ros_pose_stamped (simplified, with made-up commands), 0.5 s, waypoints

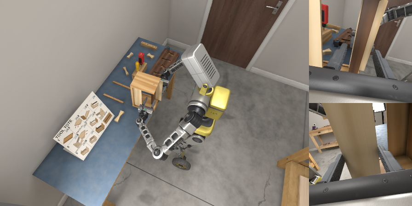R 387 -68 127, -3 100 0, 100 3 0, 71. L 401 70 175, 3 -100 0, -100 -3 0, 56. Base. Camera 94 834 1473, 18 -49 -85, -93 -38 3
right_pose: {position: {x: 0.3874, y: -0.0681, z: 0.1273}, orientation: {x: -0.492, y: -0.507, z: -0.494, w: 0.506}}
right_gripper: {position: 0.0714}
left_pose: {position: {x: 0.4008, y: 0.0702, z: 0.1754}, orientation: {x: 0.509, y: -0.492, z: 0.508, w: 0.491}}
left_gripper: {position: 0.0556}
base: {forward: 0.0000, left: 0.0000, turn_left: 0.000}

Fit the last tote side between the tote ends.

right_pose: {position: {x: 0.4540, y: -0.0659, z: 0.1271}, orientation: {x: -0.490, y: -0.509, z: -0.492, w: 0.508}}
right_gripper: {position: 0.0616}
left_pose: {position: {x: 0.4006, y: 0.0702, z: 0.1754}, orientation: {x: 0.509, y: -0.491, z: 0.509, w: 0.491}}
